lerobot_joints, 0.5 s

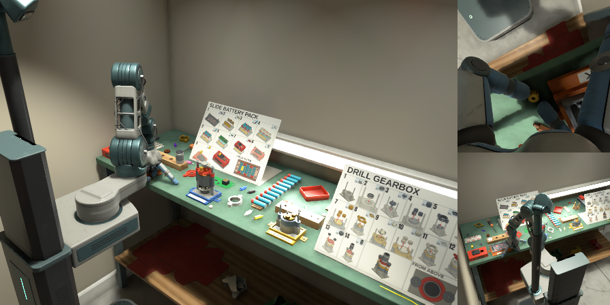R joints -8 -28 7 147 2 27 17, 413 145 -8, 1 -3 -100, 95 31 0, 22, tips 0 -20 127, 124 0 138, 0 20 127, -124 0 138. Torso joints 577. Base. Camera -510 -1013 791, 72 56 -41, 62 -78 1
{"j1.pos": -7.9, "j2.pos": -27.8, "j3.pos": 7.0, "j4.pos": 146.7, "j5.pos": 2.1, "j6.pos": 26.9, "j7.pos": 17.0, "grip.pos": 13, "thumb_x.pos": 0.0, "thumb_y.pos": -20.4, "thumb_z.pos": 127.5, "index_x.pos": 124.0, "index_y.pos": 0.0, "index_z.pos": 138.1, "middle_x.pos": 0.0, "middle_y.pos": 20.2, "middle_z.pos": 127.4, "ring_x.pos": -124.2, "ring_y.pos": 0.0, "ring_z.pos": 138.0, "t1.pos": 576.9, "forward.pos": 0.0, "left.pos": 0.0, "turn_left.pos": 0.0}

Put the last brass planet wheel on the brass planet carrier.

{"j1.pos": -7.9, "j2.pos": -27.8, "j3.pos": 6.9, "j4.pos": 146.7, "j5.pos": 2.1, "j6.pos": 27.0, "j7.pos": 17.0, "grip.pos": 3, "thumb_x.pos": 0.0, "thumb_y.pos": -11.2, "thumb_z.pos": 127.5, "index_x.pos": 124.0, "index_y.pos": 0.0, "index_z.pos": 138.3, "middle_x.pos": 0.0, "middle_y.pos": 11.5, "middle_z.pos": 127.4, "ring_x.pos": -123.8, "ring_y.pos": 0.0, "ring_z.pos": 138.8, "t1.pos": 576.9, "forward.pos": -0.3, "left.pos": 0.0, "turn_left.pos": 0.0}
